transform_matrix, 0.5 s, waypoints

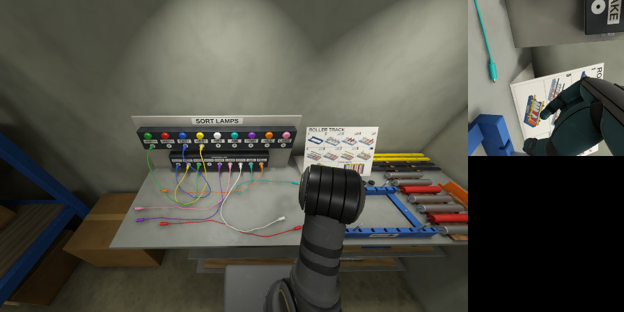R 488 -229 143, 18 -59 -79, 98 9 15, 17, tips 13 19 104, 13 60 105, 5 37 62. Base. Head 0 42. Camera 23 159 740, 75 0 -66, 0 -100 0
matrix: 0.018 0.984 0.176 0.488 0.800 0.092 -0.594 -0.229 -0.600 0.151 -0.785 0.143; gripper: 0.017; thumb: 0.013 0.019 0.104; index: 0.013 0.060 0.105; middle: 0.005 0.037 0.062
base: 0.000 0.000 0.000
head: 0.001 0.725

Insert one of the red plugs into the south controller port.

matrix: -0.193 0.961 0.197 0.464 0.685 0.276 -0.674 -0.275 -0.703 0.004 -0.712 0.143
